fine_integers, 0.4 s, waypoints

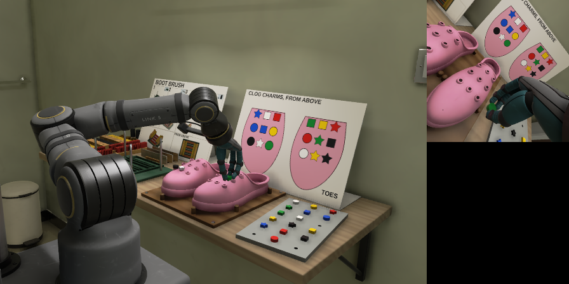R 464 76 105, 0 -1 -100, 100 0 0, 11, tips 13 27 104, 20 51 105, 5 50 105. Base. Camera -238 -530 420, 71 67 -24, 69 -72 3
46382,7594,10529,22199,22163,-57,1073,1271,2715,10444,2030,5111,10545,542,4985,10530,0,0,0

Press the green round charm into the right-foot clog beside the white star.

47624,21103,12726,22193,22205,-12,0,1345,3674,10186,1893,4700,10359,518,4508,10340,3,-4,1
